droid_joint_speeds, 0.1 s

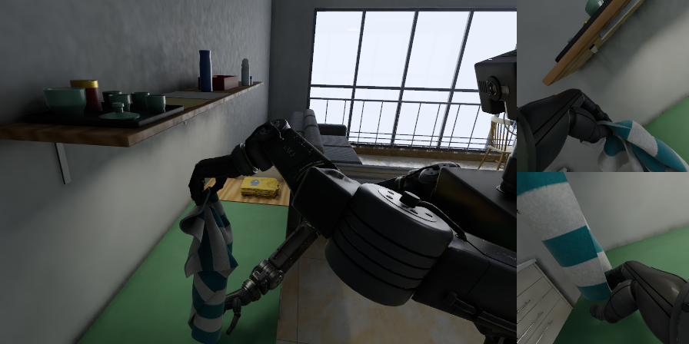R joints 58 29 -98 64 58 13 87, 613 -30 843, 6 90 -42, 100 -7 0, 26, tips 12 20 105, 18 59 105, 3 58 105, -10 59 102, -23 61 92. L joints 112 14 -94 84 54 -78 78, 642 -7 1237, 37 3 -93, -93 -6 -37, 0, tips 11 -30 105, 18 -42 105, 2 -43 107, -10 -39 103, -23 -40 92. Torso joints 765. Base. Camera 452 521 1500, 12 -93 -35, -99 -14 2

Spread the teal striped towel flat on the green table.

[0.00, 0.00, 0.00, 0.00, 0.00, 0.00, 0.00, 0.68, 0.000, 0.000, 0.000, 0.000, 0.000, 0.000, 0.000, 0.000, 0.000, 0.000, 0.000, 0.000, 0.000, 0.000, 0.000, 0.00, 0.00, 0.00, 0.00, 0.00, 0.00, 0.00, 1.00, 0.000, 0.000, 0.000, 0.000, 0.000, 0.000, 0.000, 0.000, 0.000, 0.000, 0.000, 0.000, 0.000, 0.000, 0.000, 0.000, 0.000, 0.000, 0.00]
